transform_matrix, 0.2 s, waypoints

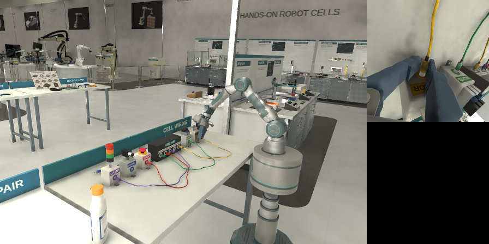R 621 -21 47, 11 47 -88, 16 86 48, 18. Base. Camera -21 1874 736, 37 -89 -27, -92 -40 4
matrix: -0.981 0.156 0.113 0.621 0.191 0.864 0.465 -0.021 -0.025 0.478 -0.878 0.047; gripper: 0.018
base: 0.000 0.000 0.000

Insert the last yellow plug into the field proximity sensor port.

matrix: -0.980 0.164 0.116 0.615 0.200 0.863 0.465 -0.029 -0.024 0.478 -0.878 0.064
